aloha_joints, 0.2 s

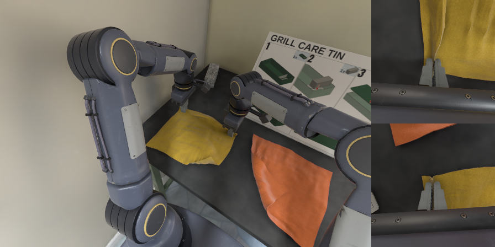R joints -30 58 22 67 -34 76 -32, 467 133 834, 0 -1 -100, -100 -1 0, 3. L joints 8 23 -6 92 -20 61 90, 468 351 835, 0 0 -100, -100 -8 0, 2. Torso joints 371. Base. Head 35 50. Camera 36 45 1380, 52 36 -77, 57 -82 0
[0.140, 0.404, -0.110, 1.603, -0.341, 1.071, 1.564, 0.02, -0.530, 1.020, 0.380, 1.166, -0.593, 1.318, -0.554, 0.02, 0.371, 0.000, 0.000, 0.000, 0.604, 0.880]

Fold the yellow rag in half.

[0.118, 0.333, -0.098, 1.565, -0.334, 1.143, 1.535, 0.00, -0.562, 0.961, 0.382, 1.131, -0.594, 1.377, -0.560, 0.00, 0.371, 0.000, 0.000, 0.000, 0.604, 0.880]
